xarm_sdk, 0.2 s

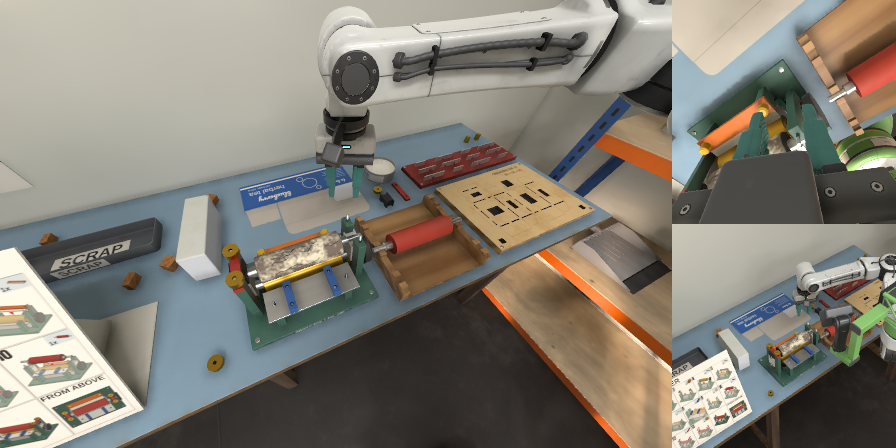R 816 2 181, 0 0 -100, -46 -89 0, 36. Base. Head -25 50. Camera 512 162 478, 58 -27 -76, -43 -91 0
arm.set_servo_cartesian([816.2, 2.2, 180.6, 180.0, -0.2, -27.6])
arm.set_gripper_position(328)
base.move(0.0, 0.0, 0.0)
head.move(-25.2, 49.8)

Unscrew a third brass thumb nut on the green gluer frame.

arm.set_servo_cartesian([794.5, 56.7, 194.4, 179.9, -0.1, -34.4])
base.move(0.1, -0.1, 0.0)
